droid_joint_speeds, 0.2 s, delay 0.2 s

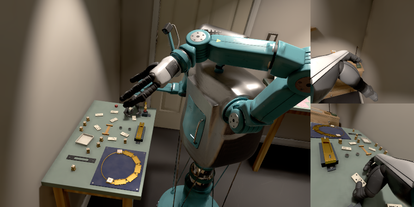R joints -14 35 25 106 74 -71 -23, 348 -377 18, -10 35 -93, 96 28 0, 24, tips 16 19 107, 16 74 107, 6 43 74. L joints 9 146 31 116 91 -64 147, 493 276 583, 77 -25 -59, -33 -94 -3, 96, tips 15 12 123, 21 -106 124, 4 -106 125. Torso joints 319. Base. Camera 584 786 863, -26 -81 -52, -96 25 9

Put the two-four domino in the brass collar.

[-0.01, -0.04, -0.03, -0.01, -0.03, 0.04, -0.03, 0.74, 0.000, 0.000, 0.000, 0.000, 0.000, 0.000, 0.000, 0.000, 0.000, 0.00, 0.00, 0.00, 0.00, 0.00, 0.00, 0.00, 0.00, 0.000, 0.000, 0.000, 0.000, 0.000, 0.000, 0.000, 0.000, 0.000, 0.000, 0.000, 0.000, 0.00]
